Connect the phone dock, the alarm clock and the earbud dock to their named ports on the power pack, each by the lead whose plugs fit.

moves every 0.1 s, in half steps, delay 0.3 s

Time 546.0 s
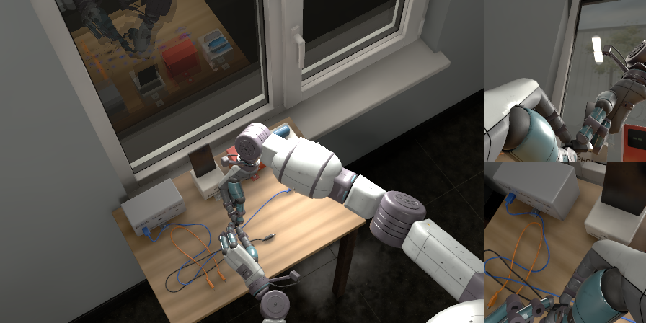C562 R464969449511558419444571543000t522546653i524572654m509555583e570919421 L462972438482535592571569488001t521459653i524428655m508446593e477980272

Lt500493498i501505498
Lm500500496
Lt500495499i500504499m500500496
L502502501m500500496
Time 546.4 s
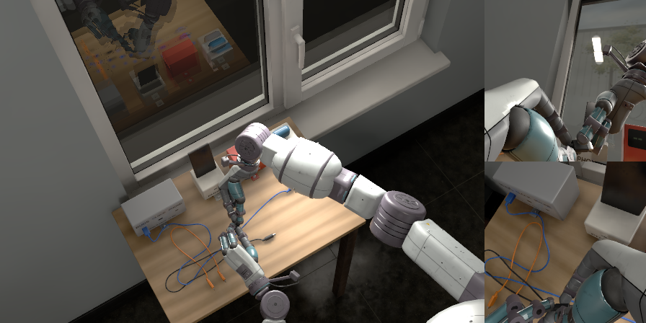C562 R464969449511558419444571543000t522546653i524572654m509555583e570919421 L462972438482535592571569488000t522455652i525431654m508446591e477980272

Lm500500496
Lm500500496
Lm500500496
Lm500500496
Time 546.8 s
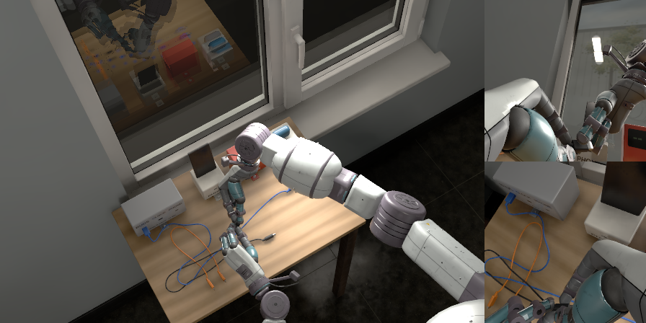C562 R464969449511558419444571543000t522546653i524572654m509555583e570919421 L462972438482535592571569488000t521454652i525431654m509446586e477980272

Lm500499497
Rt501502500i500498500
R500498500t500501500i500499500 L500498500m500499498
R500496500t500499500i500501500 L500496500i501505498
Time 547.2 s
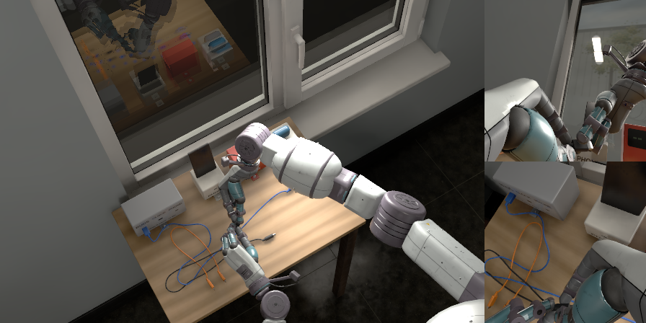C562 R464969449511558419444571543000t522546653i524572654m509555583e570919421 L462972438482535592571569488000t521453652i525431654m509446581e477980272

R498494499 L499494502i501504499
R500492500t500499500i500501500 L500492503
R499490502t500498500i500501500 L502490501
R499488507t500495500i499505500 L501492498
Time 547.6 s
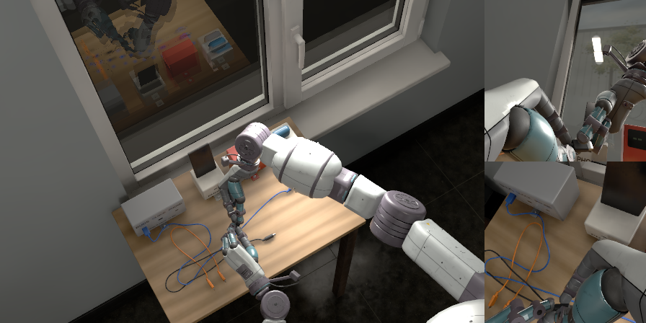C562 R464969449511558419444571543000t522545653i524573655m509555583e570919421 L462972438482535592571569488000t521454652i525431654m509444579e477980272

R498482519t500491500i499509500m500500503 L498492499
R500480528500500503500t500491500m500501504 L498494499
R504480534504500508500m500502505 L497496500
R512492533506504515500m500500503 L493500499501496496500
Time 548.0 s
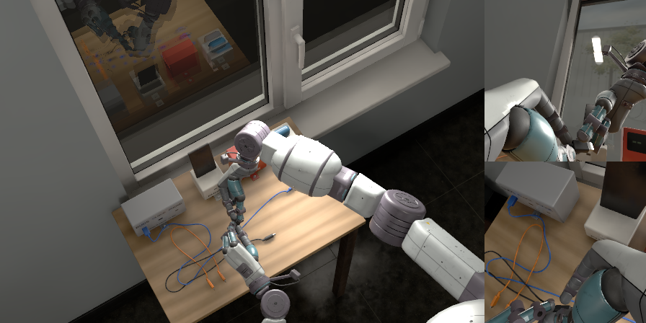C562 R464966451511557419444571543006t522540653i523577655m509555584e568916421 L462970438482535592571569488000t521454652i525431654m509444579e477980272

R526502528507506523500m500500503 L483500499500490490500
R537514521509508530500e607574529 L473504499500484484500
R541516519511508534500m500500502e615576522 L463504499500478477500e521512525
R540518517511508534500 L457506499500474474500t501494499i501506498e525514533
